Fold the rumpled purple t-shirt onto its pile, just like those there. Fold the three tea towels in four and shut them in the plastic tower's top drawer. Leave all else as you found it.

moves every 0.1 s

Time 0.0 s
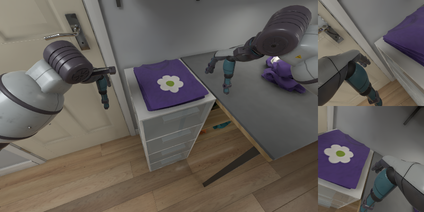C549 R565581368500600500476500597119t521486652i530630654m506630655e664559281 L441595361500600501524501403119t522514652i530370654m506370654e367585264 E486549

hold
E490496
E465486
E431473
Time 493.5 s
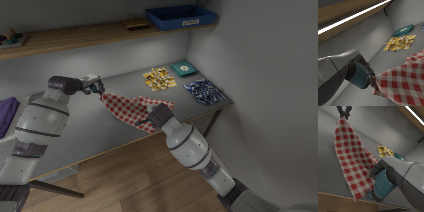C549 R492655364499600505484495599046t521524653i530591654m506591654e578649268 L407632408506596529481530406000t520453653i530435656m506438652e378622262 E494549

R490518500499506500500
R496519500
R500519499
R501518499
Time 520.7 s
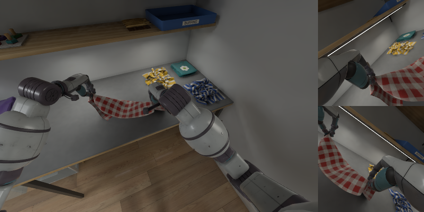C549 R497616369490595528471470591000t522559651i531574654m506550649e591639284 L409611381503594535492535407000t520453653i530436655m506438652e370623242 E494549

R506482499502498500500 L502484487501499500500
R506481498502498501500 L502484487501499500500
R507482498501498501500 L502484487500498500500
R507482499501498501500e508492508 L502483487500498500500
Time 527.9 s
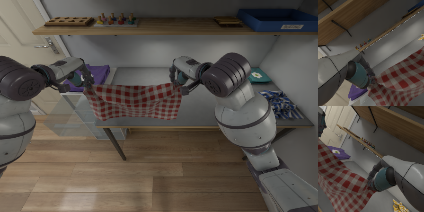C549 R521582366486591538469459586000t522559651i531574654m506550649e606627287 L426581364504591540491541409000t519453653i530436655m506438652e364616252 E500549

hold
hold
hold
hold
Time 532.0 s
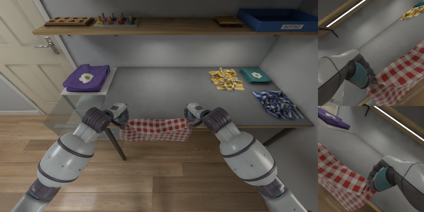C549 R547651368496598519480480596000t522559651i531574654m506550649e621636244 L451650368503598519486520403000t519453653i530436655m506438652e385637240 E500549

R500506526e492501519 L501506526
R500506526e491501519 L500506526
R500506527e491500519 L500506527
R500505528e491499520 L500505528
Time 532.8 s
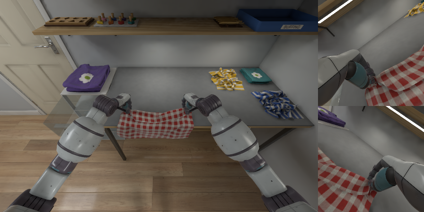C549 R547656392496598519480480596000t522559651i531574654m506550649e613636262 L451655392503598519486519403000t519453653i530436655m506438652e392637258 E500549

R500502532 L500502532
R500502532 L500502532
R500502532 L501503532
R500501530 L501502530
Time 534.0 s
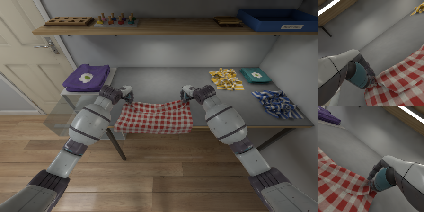C549 R547657411496598520480480596000t522559651i531574654m506550649e607633276 L450656411503598520486520403000t519453653i530436655m506438652e399635272 E500549

hold
R499500500
L500500500
hold
hold
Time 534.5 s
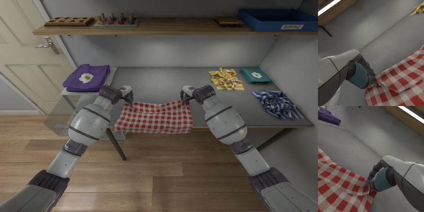C549 R547657411496598520480480596000t522559651i531574654m506550649e606634276 L450656411503598520486520403000t519453653i530436655m506438652e399634272 E500549

hold
hold
R501502508 L499502508
R501503516 L499503516
R501504521 L499504521
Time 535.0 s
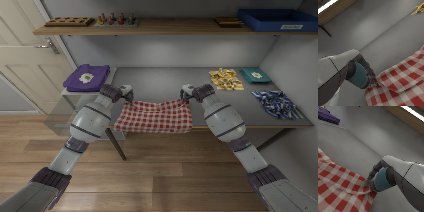C549 R547658415496598519480480596000t522559651i531574654m506550649e605633278 L450657415503598520486520403000t519453653i530436655m506438652e400634275 E500549

R502504521 L498504521
R502504520 L498504519
R502503518 L499503517
R501501511 L500502510
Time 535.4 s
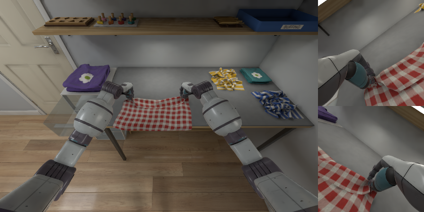C549 R548660423496598519480480596000t522559651i531574654m506550649e602631284 L449659423503598519486520403000t519453653i530436655m506438652e403632281 E500549

L500501504
L500500500
R500500499
hold
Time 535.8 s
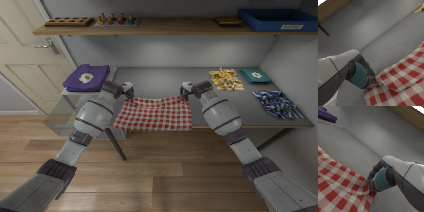C549 R547660424496598520480480596000t522559651i531574654m506550649e602631285 L449659423503598520486520403000t519453653i530436655m506438652e403632282 E500549

hold
hold
hold
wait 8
R500499504t504527486i498480492m500500499 L500499504t506464484i498527487m501505497
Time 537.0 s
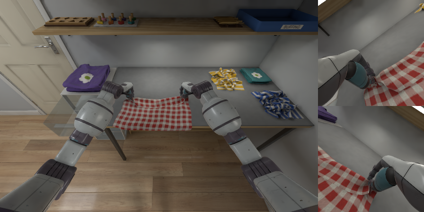C549 R547660423496598520480480596000t522559651i531574654m506550649e602631285 L449659423503598520486520403000t519453653i530436655m506438652e403632282 E500549

R500498507t502508495i499492497m499511503 L500498507t504482492i499510495m500494500
Rt500479502i499511500m498532506 Lt502511499i500484500m500479502
Rt500461504i499521501m497543508 Lt502527501i499472500m500474503
Rt499459504i499521501m498535505 Lt502532502i500469499m500477502
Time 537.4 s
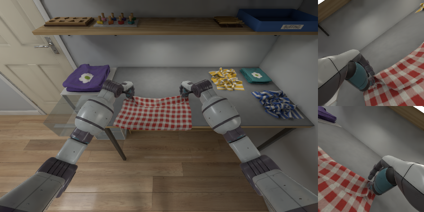C549 R547659425496598519480480596019t522542653i530584654m504578655e601630286 L449658425503598519486520403020t521461652i530422655m506419654e404631283 E500549

Rt499476501i500512501m502518500 Lt500520501i500481499m500484501
Rt500492499i500503500 Lt500507500
Li500499500m500496500
Lt500499500
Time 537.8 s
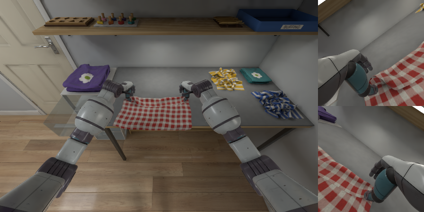C549 R547659425496598520480480596056t521520653i530596655m506596655e601630286 L449658425503598520486520403057t522481653i530403654m506404655e404631283 E500549

Lt500499500i500501500
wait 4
R500499500 L500499500
hold
hold
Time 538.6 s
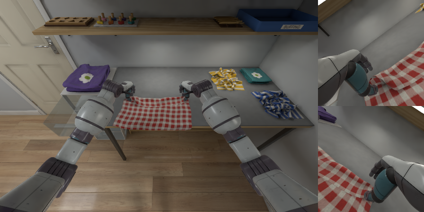C549 R547659425496598520480480596056t521519653i530596655m506596655e601630286 L449658425503598520486520403056t522480653i530404654m506404654e403631283 E500549

hold
Re503498501
Re514490504
Re524482508
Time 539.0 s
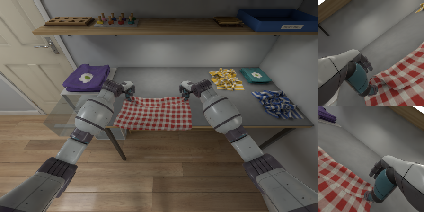C549 R547659425496598520480480596056t521519653i530596655m506596655e604629287 L449658425503598520486520403056t522480653i530404654m506404654e404631283 E500549

Re527477510
R500501499e527476510
R500500500500500500500e525475511
Re523474511
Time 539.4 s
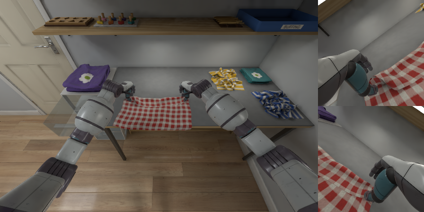C549 R547659425497598520480480596056t522519653i530596655m506596655e615619291 L449658425503598520486520403056t522480653i530404654m506404654e403631283 E500549

Re521473511
Re520473511
R501499499e518475510 L500499499
R501490497502500501500e516484502 L499490497503500500500
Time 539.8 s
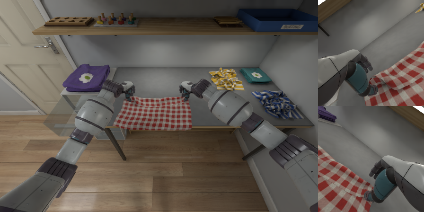C549 R548658425497598520480479596056t522519653i530596655m506596655e623608295 L449657424503598520486520403056t522480653i530404654m506404654e403631283 E500549

R502479495505500502500e514492494 L498480496506500499500
R501478490506500502500 L497478491506500499500
R501479486507500502500 L496479486506500499500
R499486478507501501500 L494485479507500499500
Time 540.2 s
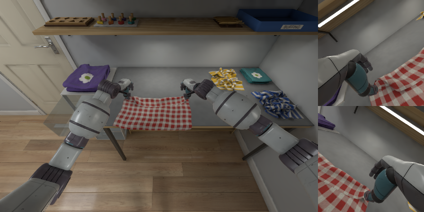C549 R548649421494595530481470593056t522519653i530596655m506596655e629606291 L448648420505595529486530406056t522480653i530404654m506404654e400632278 E500549

R498490472508502501500 L493491472508499499500
R496494466508503501500 L492494466509499498500
R496495462508503501500 L491495462509499498500
R495496460508503501500e510514464 L490496460508499499500
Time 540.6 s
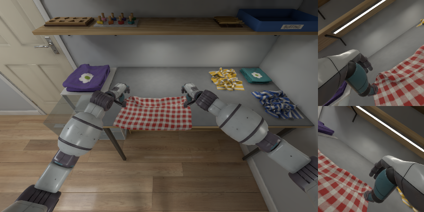C549 R547646407494591541485459590056t522519653i530596655m506596655e633612278 L444645406506591542488542410056t522480653i530404654m506403654e394637261 E500549

R495498460508503502500e509513464 L491497460508499499500
R497498461508503501500 L491498461508499499500
R497501460508502501500 L491500460508499499500
R497500460509501501500 L491501460509499499500
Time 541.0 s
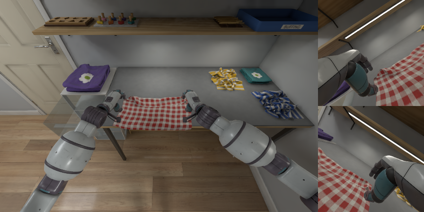C549 R545645390493585552489448585057t522519653i530596655m506596655e637618262 L441644390507585552490553416056t522480653i530404654m506403654e391641239 E500549

R498503459510501501500 L492503459509499499500
R499504459511501501500e502513452 L492504459510500499500
R500505459510501501500 L492505459510500499500
R500505459510500501500 L492506459510500499500
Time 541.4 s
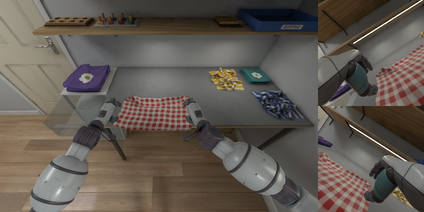C549 R545645373492577564491436576057t522519653i530596655m506596655e638623243 L438644373508576564491565424056t522480653i530404654m506403654e393642215 E500549

R500507459510500500500 L492506459510499499500
R501508461511500500500e491511445 L492507461510499499500
R501510463511501501500e486511445 L492510463510500499500
R500514467511501502500e479514444 L493515467511500499500
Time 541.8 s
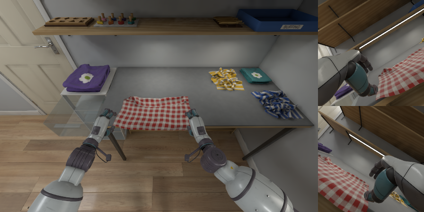C549 R545648357490566575492425565057t522519653i530596655m506596655e635627220 L434647357510566575492575435056t522480653i530404654m506403654e399641191 E500549

R500519471512501501500e475514448 L494519471512499498500
R500524474512501501500e480509460 L494523474512499498500
R501525477513501501500e487504472 L495524477512500499500
R501526480513500501500 L495526480512500499500
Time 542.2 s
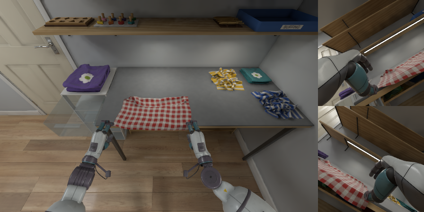C549 R545656347490551585494414551057t522519653i530596655m506596655e628630203 L432655347511551585493586449056t522480653i530404654m506403654e413640176 E500549

R499527483512500501500 L496527483512499498500
R500526489511500501500 L497526488511499498500
R500527494510500501500 L498526494511500499500
R500527498510500501500 L499526499510500499500
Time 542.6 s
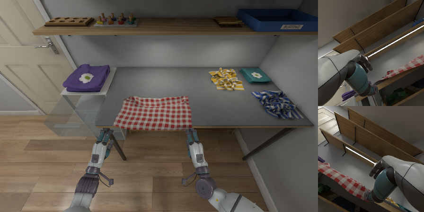C549 R545666343489537592495407536057t522519653i530596655m506596655e627631204 L431665342511536593495593464056t522480653i530404654m506403654e424642174 E500549

R500525501509500501500 L500526501509500498500
R500515502506500501500 L500516502
R500506501 L500506501502500500500
hold
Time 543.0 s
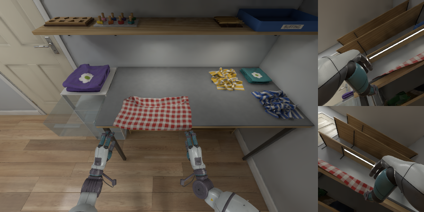C549 R545671343488529595496404529057t522519653i530596655m506596655e624634208 L431670343511529595496596471056t522480653i530404654m506403654e428645177 E500549

hold
hold
hold
R502504503504502500500t500498500i500503500m500502500 L501502505503499499500
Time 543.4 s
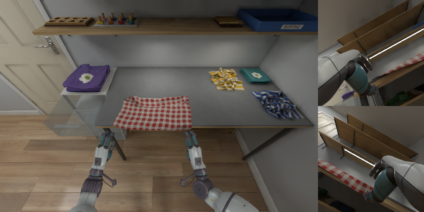C549 R545671343489529595496404529057t522519653i530596655m506597655e624634208 L431670343511529595497596471056t522480653i530404654m506403654e428645178 E500549

R504507507508503501500t500496500i500504500m500504500 L502504510507497499500
R505508509509503501500 L502506513509497499500
R505507510509503501500t500498500 L502506514510497499500e507510524
R505508509509503501500 L502506513509497499500e498508524
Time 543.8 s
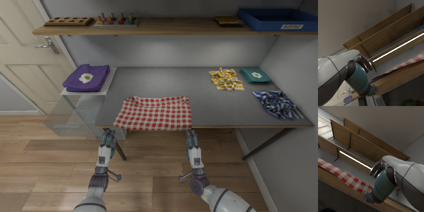C549 R547674347492516598499401516064t521516653i530600655m506600655e619638213 L432672348508515599499599485056t522480653i530404654m506403654e433649186 E500549

R505508509509503500500 L501505513508497500500e495507524
R503505508506502500500 L501503517505498500500e490505523
R501502507 L501502521502499500500e485504523
R500501506 L500501523e482502522
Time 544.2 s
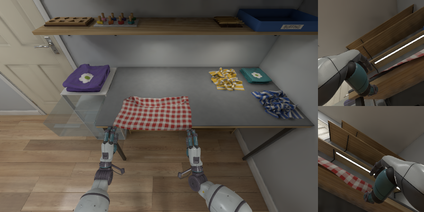C549 R549676350494508599499400508064t521516653i530600655m506600655e615641218 L432673356505508600500600492056t522480653i530404654m506403654e429652196 E500549

R500501506 L501501522500500500500e483502522
R500500506 L500500522
R500501505500500500500 L500501522500500500500
R501501505 L501501522
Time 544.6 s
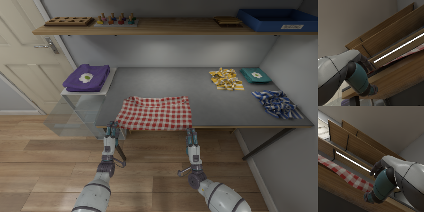C549 R549676352495508600499400508064t521516653i530600655m506600655e614642220 L432673365505508600500600492056t522480653i530404654m506403654e425653205 E500549

R501501506501500500500 L501501522
R500500506 L500500522500500500500
R499500506 L500500522
R500500506 L500501522500500500500
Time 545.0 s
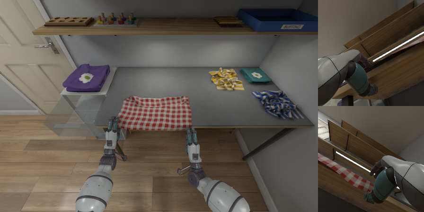C549 R549676355495507600499400507064t521516653i530600655m506600655e613642222 L432673375505507600500600493056t522480653i530404654m506403654e426654214 E500549

R500500506 L500502521
R500501505 L500505513500500500500
R500501503 L500508504
R500500501 L500506500
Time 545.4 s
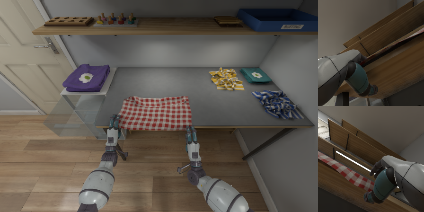C549 R549676357495507600499400507064t521516653i530600655m506600655e612643223 L432676379505507600500600493056t522480653i530404654m506403654e426655221 E500549

hold
hold
hold
R501500504 L501502499
R501500508 L501502498
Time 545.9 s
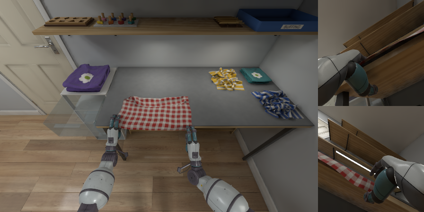C549 R549676357495507600499400507064t521516653i530600655m506600655e612643224 L432676379505507600500600493056t522480653i530404654m506403654e426655221 E500549

R500500509 L501502495
R500500508 L500501492m500501500
R500500508 L500501490
R500500508 L500501490
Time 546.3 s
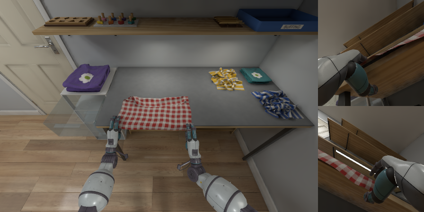C549 R549676361495507600499400507064t521516653i530600655m506600655e612643226 L433676377505507600500600493057t522480653i530403655m506402655e426655219 E500549

R500500508 L500501489i500502500m500502500
R500499508e495502503 L500500489
R500499508 L499500490i500503500m500503499
R500500507 L499501490
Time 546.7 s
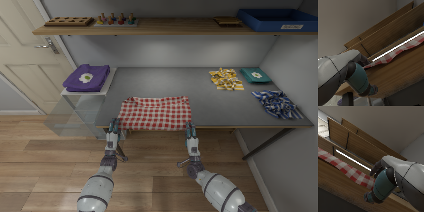C549 R549676365495507600500400507064t521516653i530600655m506600655e610644228 L433676373505507600500600493057t522480653i530403655m506403655e426654215 E500549

R501500508 L499501490i500503500
R500500508 L500501490
R500500508 L500501489
R500500507 L500501490m500503500
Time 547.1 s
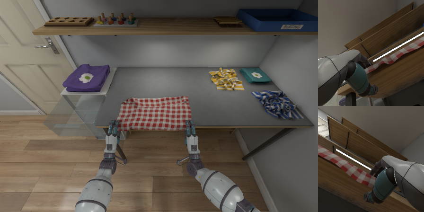C549 R549676368495507600499400507064t521516653i530600655m506600655e609644231 L433677368505507600500600493057t522480653i530403655m506403654e426654211 E500549

L499501493
Li499504499
Li499505499
R500500501
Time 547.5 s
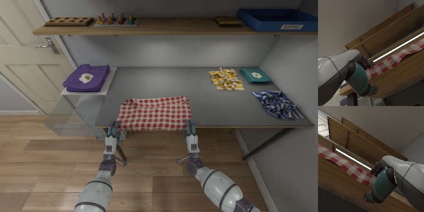C549 R549676369495507600500400507064t521516653i530600655m506600655e609644232 L433676367505507600500600493057t522480653i529403655m506403655e426654209 E500549

Lm500503499
hold
Li500505500
Lm501503499
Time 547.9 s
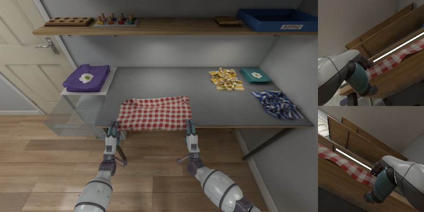C549 R549676369495507600499400507064t521516653i530600655m506600655e609644232 L433676367505507600500600493057t522480653i529403655m506403655e426654209 E500549

hold
L500501499
R500502500 L500501496i500505499m500503499
R500504500 L500501494
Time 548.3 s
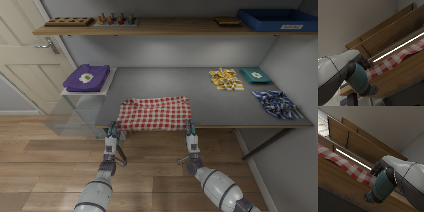C549 R549677369495508600499400507064t521516653i530600655m506600655e609645232 L433676366505507600500600493056t522480653i530404655m506404654e426654209 E500549

R499505500 L499501493
R499503499 L499501493
R500501496
R500500494
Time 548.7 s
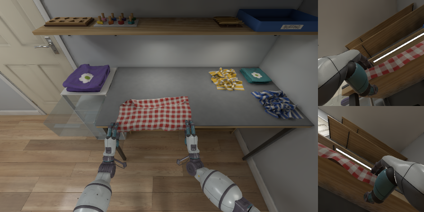C549 R549678368495507600499400507064t521516653i530600655m506600655e608645232 L433676364505507600500600493056t522480653i530404654m506404654e426653207 E500549

R500500493
R500499495 L500501500i501504500
R500498498 L500499500m499502500
R500496500 L500498500
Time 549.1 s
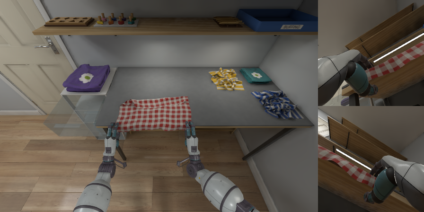C549 R549678366495508600499400508064t521516653i530600655m506600655e609644230 L433676364505507600500600493055t522480653i530405655m506405654e426653207 E500549

R500495501 L500497500
R500496502 L500497502m500499500
R500498504 L500498506i499501499
R500500505 L500499509i499499500
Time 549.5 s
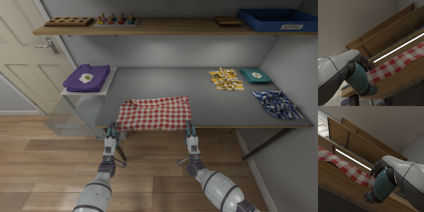C549 R549676367495507600499400507064t521516653i530600655m506600655e610644231 L433675365505507600500600493054t522480653i530408654m505405654e426653207 E500549

R500501506 L500500510i499497500m500499500
R500500506 L500501509i500497501
R500500505 L500500508
R500500504 L500500507i500499500
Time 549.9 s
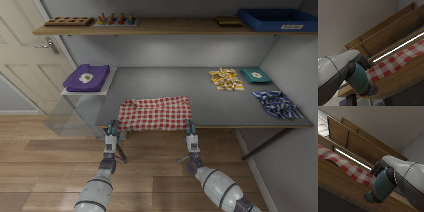C549 R549676370495507600499400507064t521516653i530600655m506600655e609644232 L433675369505507600500600493056t522480653i530404655m505404654e426654211 E500549

hold
hold
hold
hold
Rt500501500m500499500 L500500500t500499500
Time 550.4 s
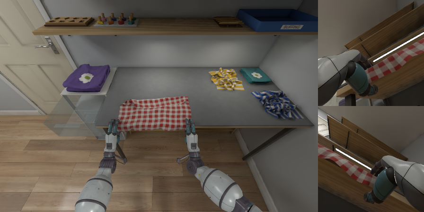C549 R549676370495507600499400507064t521516653i530600655m506600655e609644233 L433675370505507600500600493056t522480653i530404655m505404654e426654212 E500549

R500500500t500505500i500496500m500496500 L500499500t500496500i500504500m500503500
R500499500t500506500i500495500m500495500 L500498500i500502500m501501500
R500498500i500495500m500495500 L500498500t501484498i500510499m501505500
R500497499t500504500i500495500m500495500 L500498500t500498500i500502500m500502500
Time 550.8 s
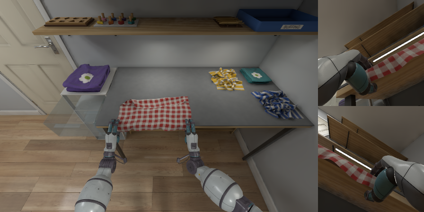C549 R549675370495508600499400507053t522521653i530595655m506595655e609644233 L433674370505507600500600493041t522470653i530411654m506408654e426654211 E500549

Rt500503500i500496500m500496500 L500497500t500495499i500504500m500502500
R500498500t500503500m500499500 Lt499506501i500497501
Rt501512498i500492499m500496499 Li500498500
Rt500501500i500499500m500499500 L500500500
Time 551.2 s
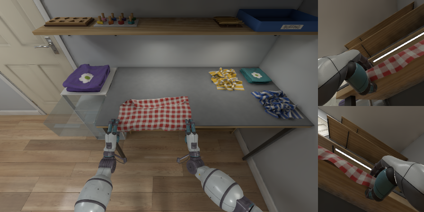C549 R549675370495508600499400507040t522529652i530588654m506591654e610644232 L433674370505507600500600493046t521475653i530409655m506408654e426654211 E500549

hold
Rt499495501
hold
Ri500501500
R500500499 L500500499
R500500496 L500500496
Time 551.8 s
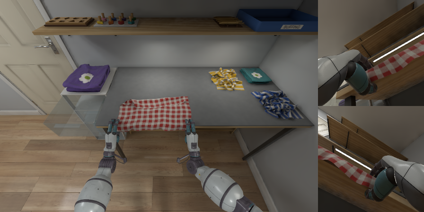C549 R549675370495507600499400507046t521525653i530591655m506591654e610644232 L433673370505507600500600493046t521475654i530409654m506408654e426654211 E500549

R500500493 L500500493
R500500491 L500500491
R500500491 L500499491
R500500491 L500500491
